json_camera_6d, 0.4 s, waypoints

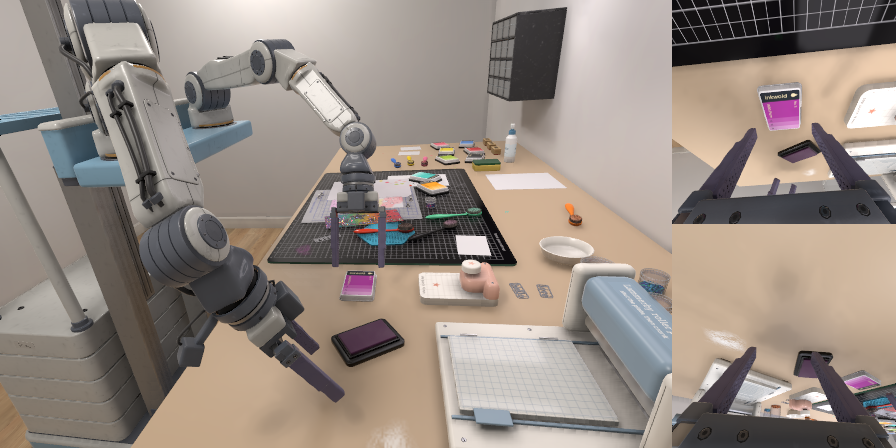R -20 189 490, 53 68 50, -38 -34 86, 80. L 44 75 737, -1 100 -7, 98 -1 -18, 80. Camera 420, -8 -92 -39
{"right": {"position": [-0.020, 0.189, 0.490], "rotation": [-0.758, 0.647, -0.082, -0.380, -0.336, 0.862], "gripper": 0.080}, "left": {"position": [0.044, 0.075, 0.737], "rotation": [0.183, 0.074, 0.980, 0.983, -0.008, -0.183], "gripper": 0.080}}

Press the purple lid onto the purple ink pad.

{"right": {"position": [0.016, 0.151, 0.569], "rotation": [-0.750, 0.654, -0.100, -0.401, -0.329, 0.855], "gripper": 0.080}, "left": {"position": [0.044, 0.075, 0.737], "rotation": [0.182, 0.075, 0.980, 0.983, -0.009, -0.182], "gripper": 0.080}}
